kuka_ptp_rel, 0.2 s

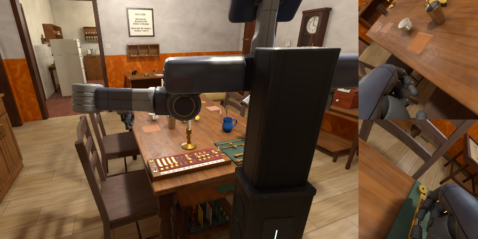R joints 17 56 -43 41 -2 -85 85, 651 -339 821, 1 0 -100, 28 -96 0, 1, tips 18 34 106, 19 57 108, 7 43 66, -9 41 59, -21 40 53. L joints 83 92 -104 82 105 -40 -17, 501 467 933, 0 0 -100, -99 16 0, 14, tips 18 -26 107, 17 -67 108, 7 -44 74, -10 -40 66, -21 -39 59. Torso joints 576. Base. Camera -535 271 1375, 93 -6 -36, -7 -100 -1

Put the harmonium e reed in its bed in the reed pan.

R: PTP_REL {A1 2.94, A2 -4.35, A3 -3.45, A4 13.67, A5 0.40, A6 -5.10, A7 -2.01}
R: GRIP(0.0)
R: SET_middle({middle_x 0.0, middle_y 0.0, middle_z -1.4})
R: SET_little({little_x -0.2, little_y 0.4, little_z -1.2})
L: PTP_REL {A1 0.04, A2 0.08, A3 0.05, A4 0.06, A5 0.04, A6 -0.05, A7 0.02}
L: GRIP(13.8)
